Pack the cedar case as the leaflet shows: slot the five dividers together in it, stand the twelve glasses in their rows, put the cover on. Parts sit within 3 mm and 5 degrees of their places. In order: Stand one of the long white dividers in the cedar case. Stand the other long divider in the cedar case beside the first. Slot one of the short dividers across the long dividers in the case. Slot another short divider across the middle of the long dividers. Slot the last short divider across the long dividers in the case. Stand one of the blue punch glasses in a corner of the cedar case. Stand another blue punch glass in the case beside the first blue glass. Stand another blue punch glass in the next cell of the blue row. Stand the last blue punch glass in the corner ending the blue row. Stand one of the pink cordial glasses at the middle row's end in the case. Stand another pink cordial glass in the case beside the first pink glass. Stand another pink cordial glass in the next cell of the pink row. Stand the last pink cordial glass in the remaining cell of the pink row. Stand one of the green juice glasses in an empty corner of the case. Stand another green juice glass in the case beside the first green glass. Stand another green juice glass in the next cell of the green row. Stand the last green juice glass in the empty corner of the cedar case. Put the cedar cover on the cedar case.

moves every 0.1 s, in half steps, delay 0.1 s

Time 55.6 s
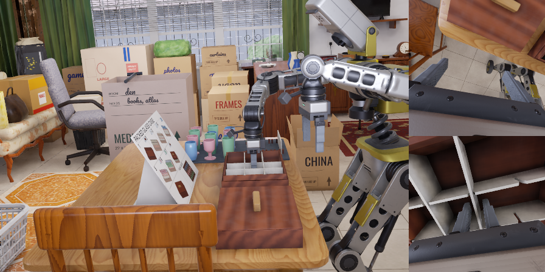C515 R539641656499600501508499600024e562569722 L570590553500600500494500600110e639555546

hold
hold
R499478501
R499456501
R500430500
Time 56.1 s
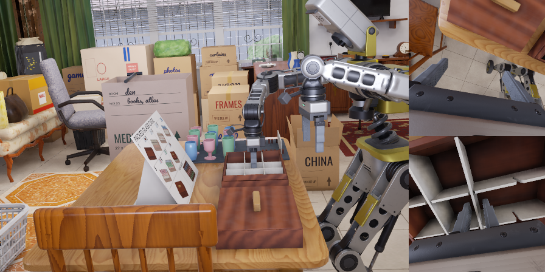C515 R538636656499600501508500600024e562567723 L570590553500600500494500600110e639555546

R504416504500504500500
R513426529500514500500
R523450556499526499500
R528476570499534499500
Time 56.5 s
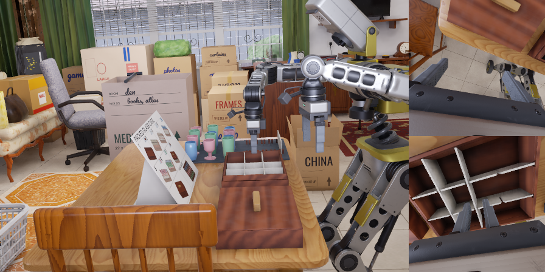C515 R541621663499600500519500598024e562558732 L570590553500600500494500600110e639555546

R532496574501536499500
R534504576501536499500e512490577
R532504577500536500500e518490580
R532504577500538500500e522494578
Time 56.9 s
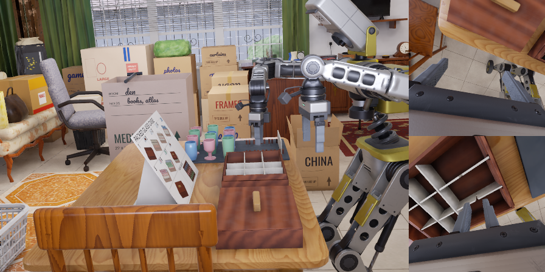C515 R548621679499600500545501590024e564556749 L570590553500600500494500600110e639555546

R534504576500538497500e526494574
R534504576500536497500e531498573
R532504577501536499500
R532502577500536500500
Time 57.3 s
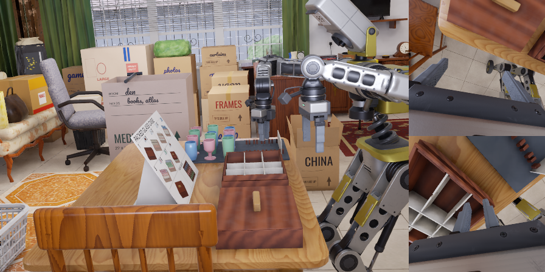C515 R555622696500600500568500573024e571555766 L570590553500600500494500600110e639555546

R532502574500536500500
R532502574501536499500
R532504577501536499500
R532504577500536500500
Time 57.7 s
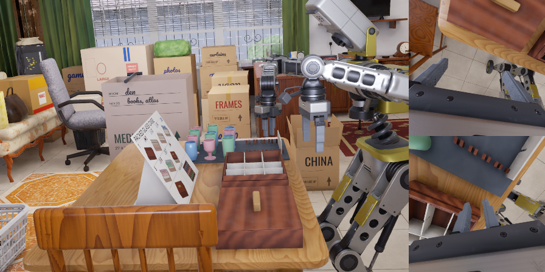C515 R562622713499600500586501552024e583557782 L570590553500600500494500600110e639555546

R532502574500538500500
R532502574501536499500
R534504576501536499500
R534504576500536500500
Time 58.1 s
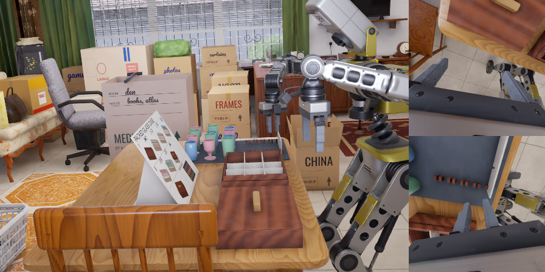C515 R569623730499600500597501525024e600559795 L570590553500600500494500600110e639555546

R532502574500536500500
R529502571500534497500
R527502566501532499500
R521502551500524500500
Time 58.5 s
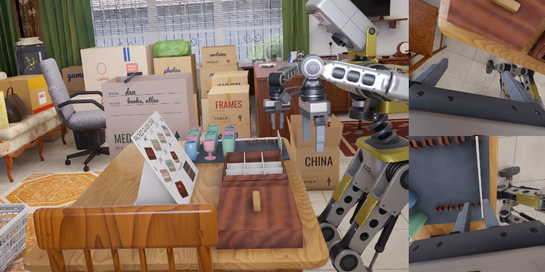C515 R576623746500600500600500499024e620562803 L570590553500600500494500600110e639555546

R513502534500516500500
R505500517
R503500506
hold
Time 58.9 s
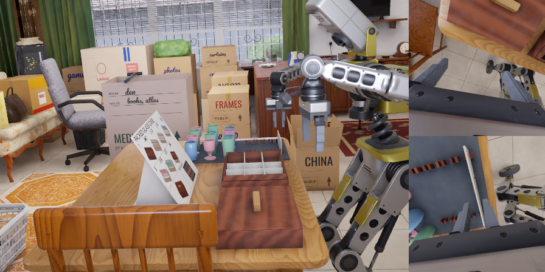C515 R578623751500600500600500492024e627562804 L570590553500600500494500600110e639555546

hold
R500520500
R500542500
R499558501500502500500
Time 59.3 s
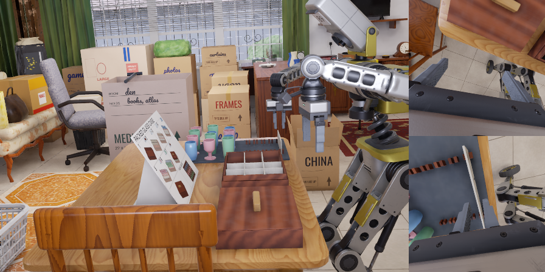C515 R578628751500600500600500492024e626563804 L570590553500600500494500600110e639555546

R499564501
R501556501
R501542501
R500524500
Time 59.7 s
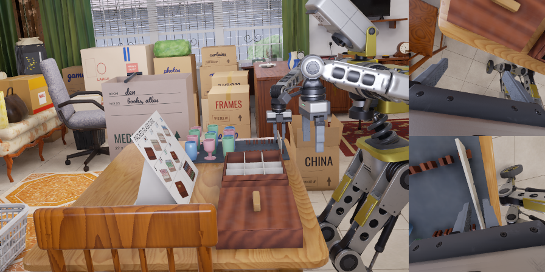C515 R578640751500600500600500491024e623564804 L570590553500600500494500600110e639555546

hold
hold
R500498500500500500476
hold
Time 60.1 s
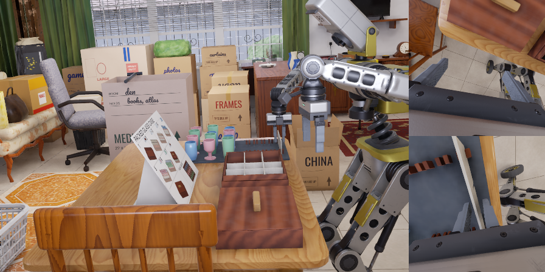C515 R578641751500600500600500491022e622564803 L570590553500600500494500600110e639555546

hold
hold
hold
hold
R500482500
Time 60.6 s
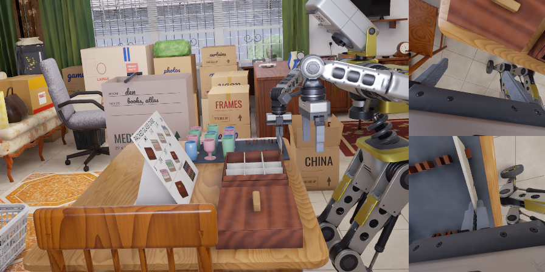C515 R578641751500600500600500491003e622564803 L570590553500600500494500600110e639555546

R500458500
R500434500
R500416497500498500500
R495410486501492499500
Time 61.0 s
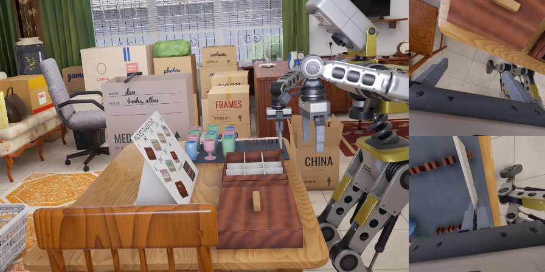C515 R578630751500600500600500491003e626563804 L570590553500600500494500600110e639555546

R488418473501484499500
R478448457500474500500
R472480444500468500500e424478481 Le501500501
R469498438501464501500
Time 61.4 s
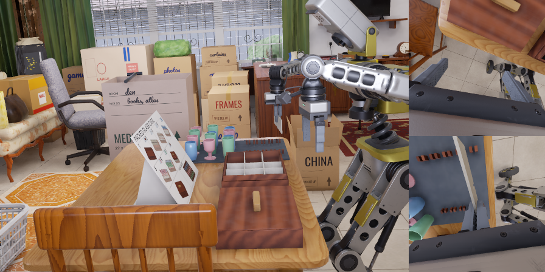C515 R575615744500600500600500506003e614560801 L570590553500600500494500600110e639555546

R469500438500464503500
R470500440499464501500
R470500440500464503500
R469500438500466503500
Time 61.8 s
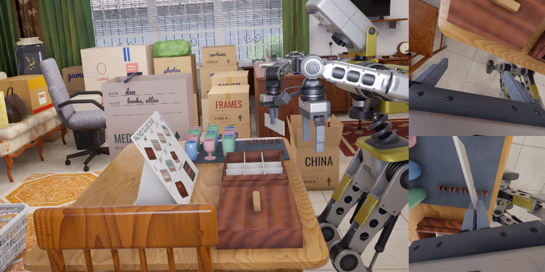C515 R568615730498600500594501533003e598556794 L570590553500600500494500600110e639555546

R470500440501466501500
R470500440500464500500e440484452
R470500440499464501500
R470500440500464503500
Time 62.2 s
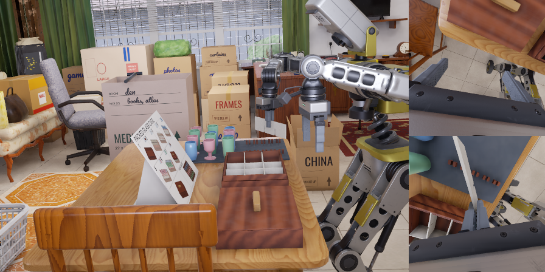C515 R561615717498600500582502558003e584553783 L570590553500600500494500600110e639555546

R470500440501464501500
R470500440501466501500
R470500440500466503500
R470500440500464503500
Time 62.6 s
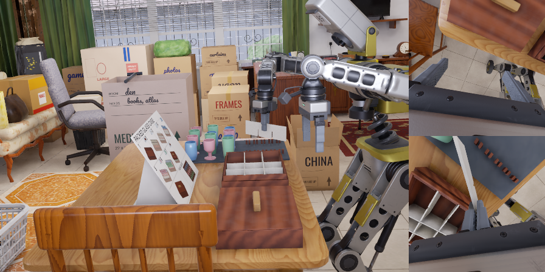C515 R555615703496600501563502577003e574553771 L570590553500600500494500600110e639555546

R470500440501464501500
R470500440501466501500
R470498440501466501500
R470498440501464501500
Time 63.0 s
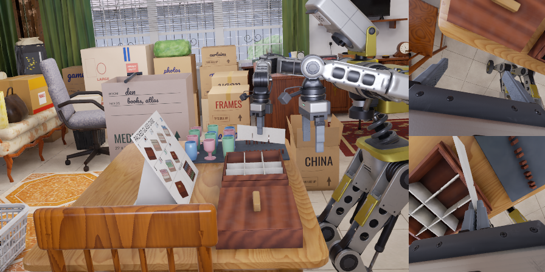C515 R548615690495600501540501592003e567553757 L570590553500600500494500600110e639555546

R470500440501464501500
R473506443500468503500e483500442
R476512448500472503500
R482522467501480501500
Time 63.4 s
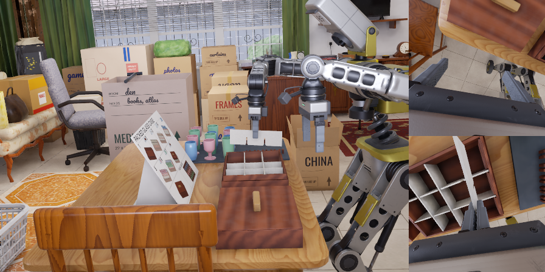C515 R542616677494600500515500599003e563554745 L570590553500600500494500600110e639555546

R492530486501490501500
R497522497
hold
hold
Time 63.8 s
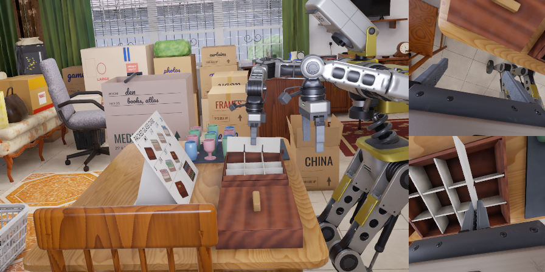C515 R540621673494600501508500600003e563556742 L570590553500600500494500600110e639555546

hold
R499508501
R497518500
R497520500
R500514500
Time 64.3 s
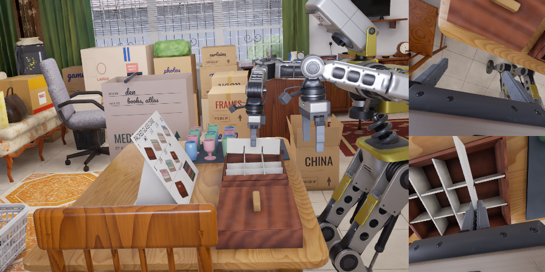C515 R540623674494600501508500600003e562558742 L570590553500600500494500600110e639555546

R503512500
R506512500
R506514500
R500518500
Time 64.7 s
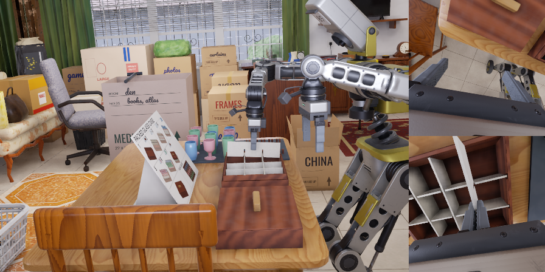C515 R541626674493600501509500600003e562559742 L570590553500600500494500600110e639555546

R499522501499500493500
R497524500499500487500
R497522500
R497518500500500497500
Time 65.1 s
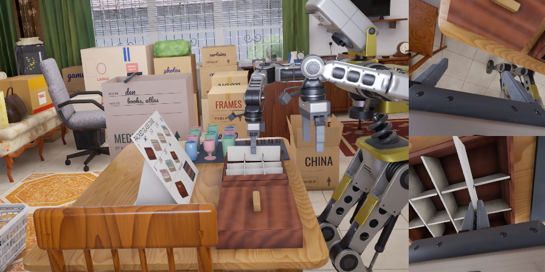C515 R540631674499600500509500600003e562562741 L570590553500600500494500600110e639555546

R500518500
R500520500
R500522500
R500524500
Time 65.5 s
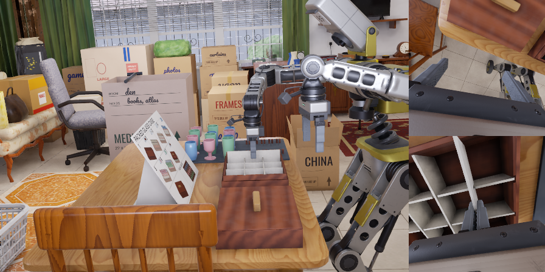C515 R540635674500600500508500600003e562565740 L570590553500600500494500600110e639555546

R500524500
R500520500
R500514500
R500510500
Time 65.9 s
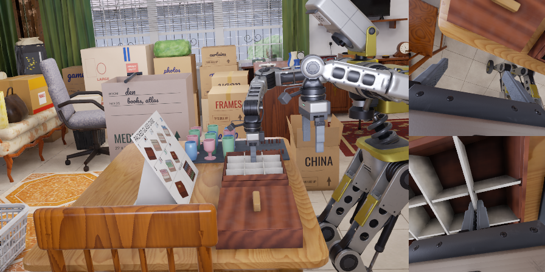C515 R540640674500600500509500600003e562567740 L570590553500600500494500600110e639555546

hold
hold
hold
R500502500500500500521
hold
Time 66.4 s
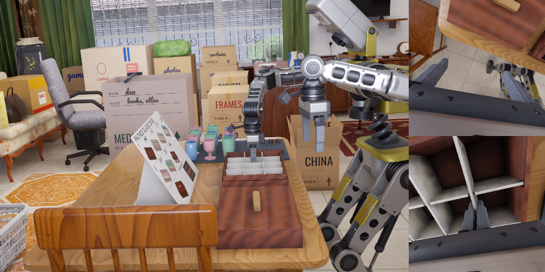C515 R540641674500600500508500600003e562568740 L570590553500600500494500600110e639555546

hold
hold
hold
hold
R499480501
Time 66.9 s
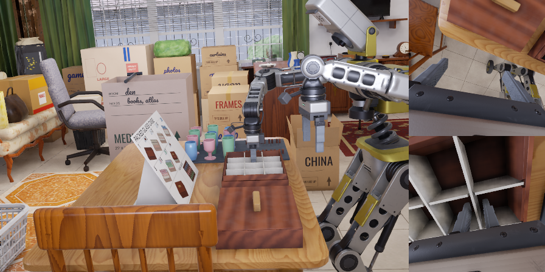C515 R540641674500600500508500600024e562568740 L570590553500600500494500600110e639555546

R499460501
R500436500
R501420501500502500500
R504418521500508500500
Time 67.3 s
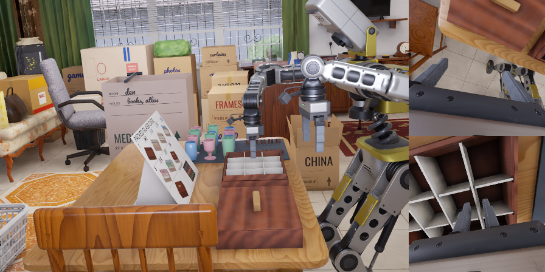C515 R540628674500600500509500600024e562561742 L570590553500600500494500600110e639555546

R506432547500514500500
R510462574500522500500
R512490591501528499540e526486580
R513504598501530499540e535490586
